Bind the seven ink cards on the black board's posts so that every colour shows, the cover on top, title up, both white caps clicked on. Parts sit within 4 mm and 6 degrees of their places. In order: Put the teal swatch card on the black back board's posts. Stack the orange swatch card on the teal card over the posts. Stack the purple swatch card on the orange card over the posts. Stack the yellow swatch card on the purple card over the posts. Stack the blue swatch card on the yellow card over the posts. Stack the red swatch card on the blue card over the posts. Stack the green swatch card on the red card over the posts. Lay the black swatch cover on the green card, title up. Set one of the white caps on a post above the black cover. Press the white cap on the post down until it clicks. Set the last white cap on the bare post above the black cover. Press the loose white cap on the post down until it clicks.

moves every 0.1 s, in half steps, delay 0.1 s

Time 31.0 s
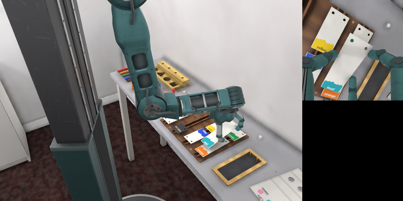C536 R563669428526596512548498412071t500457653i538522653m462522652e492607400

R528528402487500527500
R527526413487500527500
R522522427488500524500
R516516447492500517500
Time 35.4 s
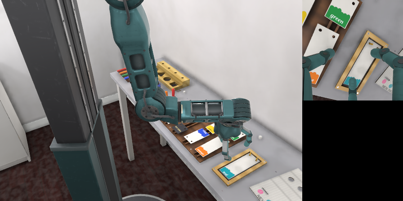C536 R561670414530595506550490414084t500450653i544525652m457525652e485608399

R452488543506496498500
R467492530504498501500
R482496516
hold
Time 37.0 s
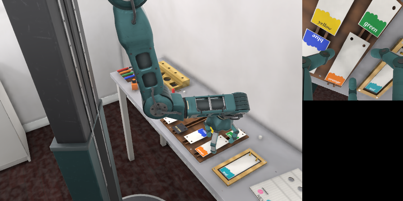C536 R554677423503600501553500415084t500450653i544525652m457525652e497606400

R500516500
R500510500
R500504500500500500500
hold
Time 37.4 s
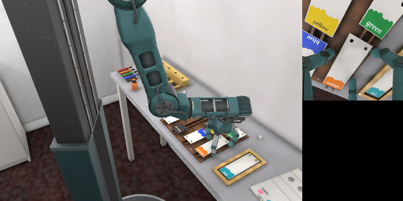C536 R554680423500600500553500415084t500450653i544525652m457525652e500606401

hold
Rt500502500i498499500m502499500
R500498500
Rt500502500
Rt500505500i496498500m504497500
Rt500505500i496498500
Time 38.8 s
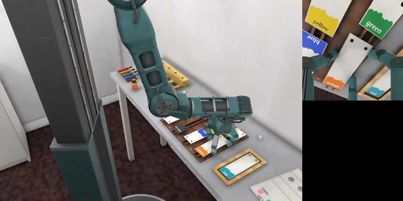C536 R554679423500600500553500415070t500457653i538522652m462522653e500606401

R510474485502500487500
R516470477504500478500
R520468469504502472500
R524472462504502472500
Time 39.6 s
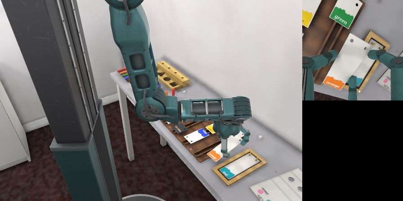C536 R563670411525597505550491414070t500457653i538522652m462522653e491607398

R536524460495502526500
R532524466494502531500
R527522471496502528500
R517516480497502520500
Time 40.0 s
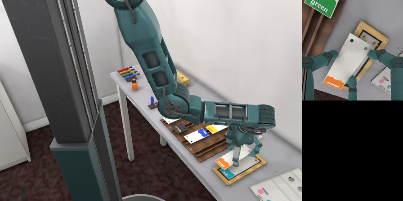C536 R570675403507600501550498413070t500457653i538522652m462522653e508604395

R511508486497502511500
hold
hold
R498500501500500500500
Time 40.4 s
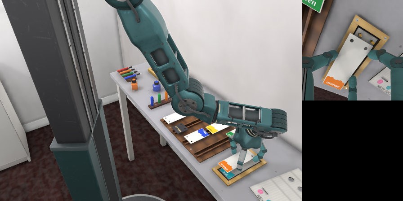C536 R572677401500600500549500413070t500457653i538522652m462522653e518600394

hold
hold
R504500501
R508502500
R516502497
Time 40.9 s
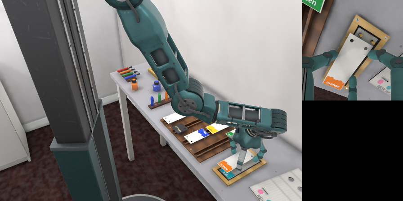C536 R572677401500600500549500413070t500457653i538522652m462522653e518600394

R520504496
R520504496
R513506496
R508508498
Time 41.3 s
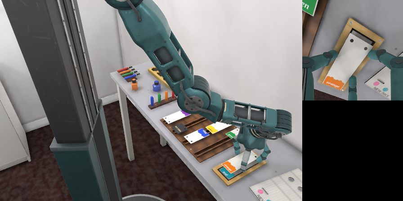C536 R575677400500600500549500413070t500457653i538522652m462522653e523597393

R500512500
R500510500
R500506500
hold
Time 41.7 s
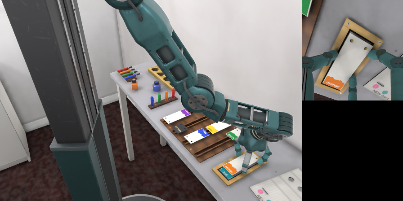C536 R576679400500600500549500413070t500457653i538522652m462522653e525596393

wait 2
Rt500501500i500499500m500499500
Rt500499500
Ri501501500m499501500
Rt500498500i502501500m498501500
Rt500498500i503502500m497502500
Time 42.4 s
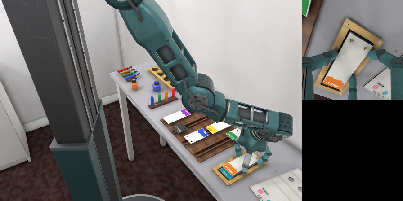C536 R576680400500600500549500413072t500456653i538522652m462522653e525596393

Rt500497500i503502500m497502500
Rt500495500i504502500m495503500
hold
hold
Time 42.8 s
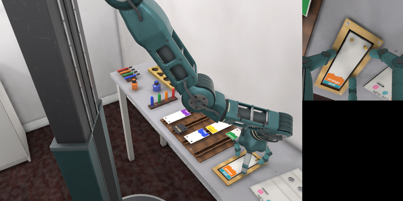C536 R576680400500600500549500413082t500451653i542524652m457525653e525596393

hold
R501498502500498500500
R499492502
R492484509500492494500
R479476521502482485500
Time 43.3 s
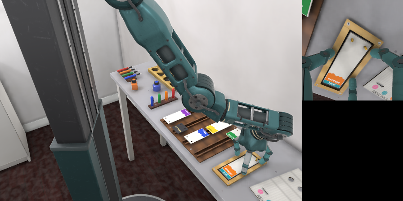C536 R576679400500600500550500413084t500450653i543525652m456525653e525596393

R465472535503468474500
R450470550504454463500
R440472559500444458500
R436476565495438456500
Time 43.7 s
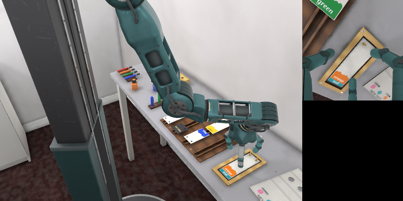C536 R570674407517598504566491426084t500450653i543525652m456525653e507604397

R441482563489434464500
R446488557486432473500
R453494553482430482500
R456498550480428489500
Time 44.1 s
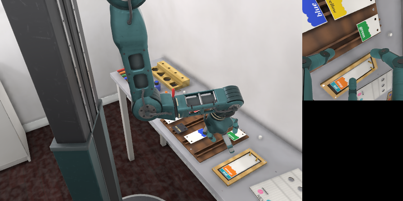C536 R558669420539591511587467464084t500450653i543525652m456525653e486608399

R458500548477426494500
R458500548477426494500
R458500548479426492500
R458500548481426491500
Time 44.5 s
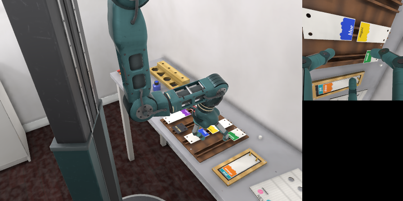C536 R549669431538591518589459519084t500450653i543525652m456525653e482608399

R458500548483426490500
R458500548482426489500
R458500548483426486500
R458500548485426486500
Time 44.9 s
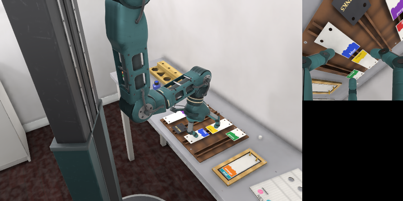C536 R540669441533591524562460567084t500450653i543525652m456525653e480608398

R454500551485426486500
R452500556483428484500
R447498561483428486500
R443498569483426490500
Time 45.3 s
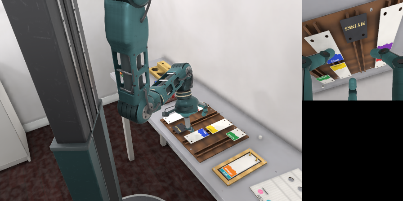C536 R529669453528591530507467594084t500450653i543525652m456525653e480608396

R440498572484430494500
R441498569485436498500
R452498556489450499500
R467498537494466500500
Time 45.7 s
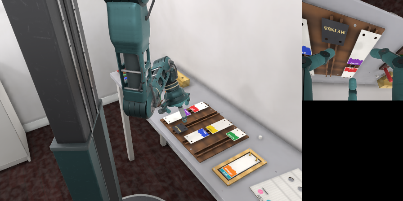C536 R518668466518594530464478591084t500450653i543525652m456525653e483608401

R483500520498482501500
hold
R500500500500500500500
hold
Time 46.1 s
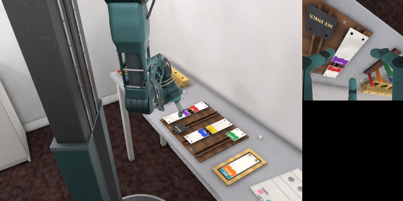C536 R513668472513594530449480584084t500450653i543525652m456525653e483608405

hold
R500502500496500501500
R501506502493500504500
R501512504487500506500
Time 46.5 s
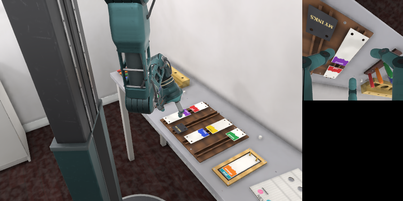C536 R513669471513595528449482584084t500450653i543525652m456525653e483608405

R502518508482500509500
R505524509474500512500
R505526509472500512500
R502526508474500512500
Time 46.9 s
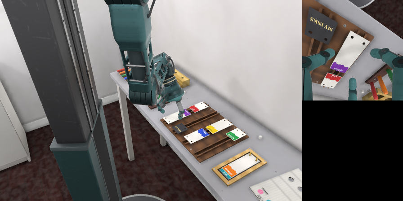C536 R514673472506599514451491586084t500450653i543525652m456525653e485606414

R502526506478500509500
R501524504485500506500
R500520500
R499514498498502501500
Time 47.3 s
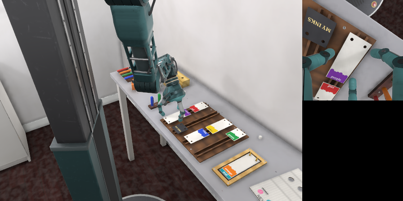C536 R514678473500600500451500587084t500450653i543525652m456525653e489603426

R500508500
R501504502500500500500
hold
hold
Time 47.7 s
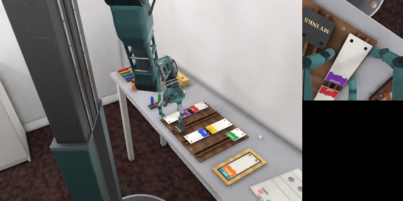C536 R514680473500600500451500587084t500450653i543525652m456525653e489602428

hold
Rt500505500i496498500m504498500
hold
Rt500505500i496498500m504497500
Rt500506500i496498500m504497500
Ri496498500m504497500
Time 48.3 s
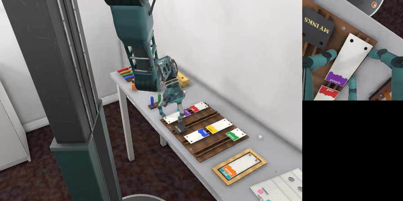C536 R514680473500600500451500587075t500455653i539523652m460523653e489602428

Rt500501500i499499500m501499500
Rt500501500i499499500m501499500
Rt500501499
R499496498
R501492498
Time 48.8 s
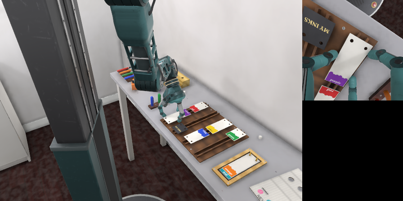C536 R514680473500600500451500587071t500457653i538522653m462522653e489602428

R510484493505508496500
R523478485512518490500
R538474474521532486500
R552472464530544483500
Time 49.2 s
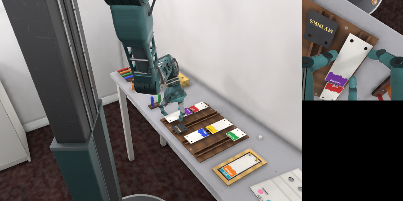C536 R516677472503600504456498590071t500457652i538522653m462522653e489604424

R562474457537554483500
R566478454540558486500
R565482450535562492500
R558486450529564498500i500499500
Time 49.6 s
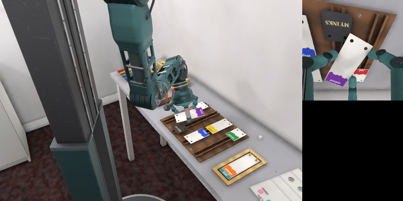C536 R530671463521594526495474596071t500457652i538522653m462522653e486607406

R552492449523566506500i500499500m500499500
R546496449518568511500i500499500
R543498446515570514500i500499500
R541496446515572514500i500499500
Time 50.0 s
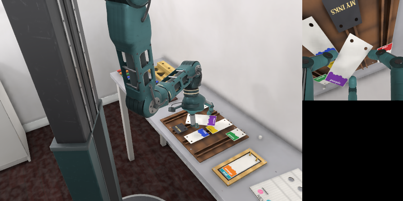C536 R541669452530591528542461582071t500457652i538522653m462522653e486608403

R541496446516572512500i500499500
R541498446516570512500i500499500
R543498446516570512500i500499500
R543498446517570510500i500499500
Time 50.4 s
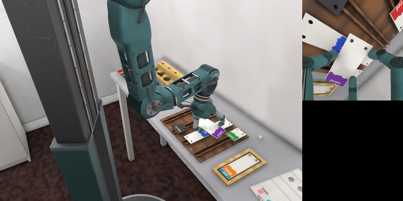C536 R550669440535591522580459544071t500457652i538522653m462522653e488607402

R541498448519570507500i500499500
R541498448521570506500i499499500
R543498446521570506500
R542500444521570506500
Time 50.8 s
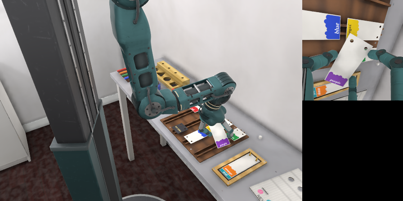C536 R558668430538591517592461499071t500457652i538522653m462522653e489607401

R539504443518568513500i500499500
R536508439514566521500
R533516434511562530500
R530524431507560540500
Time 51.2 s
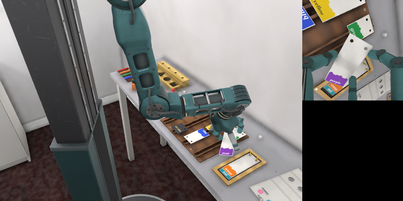C536 R566669418536593510582473450071t500457652i538522653m462522653e494607399

R528528431502556543500
R525526436497550540500
R519520451496538530500
R511512468497526520500
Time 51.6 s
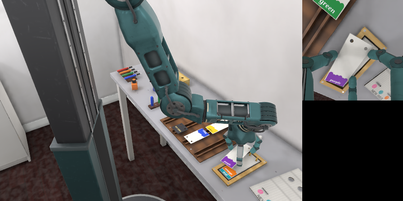C536 R572675402507600502557497418071t500457652i538522653m462522653e515601394

R503506482497514511500
R500502494497506505500
hold
R500500500
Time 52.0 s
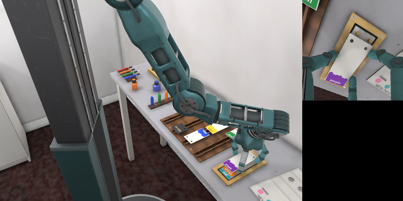C536 R573676399500600500549500413071t500457652i538522653m462522653e519599393

hold
R502500499
R504500501
R509502504
R516502506
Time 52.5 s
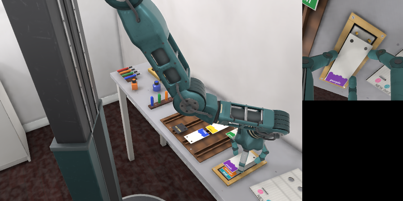C536 R573676399500600500549500413071t500457652i538522653m462522653e519599393

R516504506
R514506504
R509508502
R502510501
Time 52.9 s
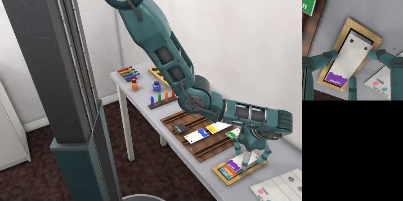C536 R576677400500600500549500413071t500457652i538522653m462522653e523597393

R498510501
R500508500
hold
hold
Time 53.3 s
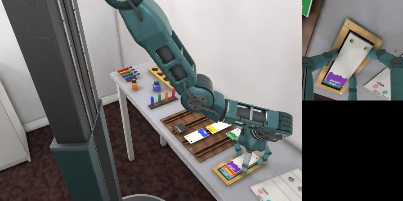C536 R576679400500600500549500413071t500457652i538522653m462522653e524596393

hold
Rt500501500
Rt500499500
Ri501501500m499501500
Rt500498500i502501500m498501500
Rt500498500i503502500m497502500
Rt500497500i503502500m497502500
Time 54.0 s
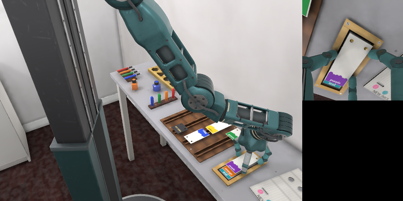C536 R576680400500600500549500413075t500455652i539523653m460523653e525596393

Rt500495500i504502500m496502500
hold
hold
hold
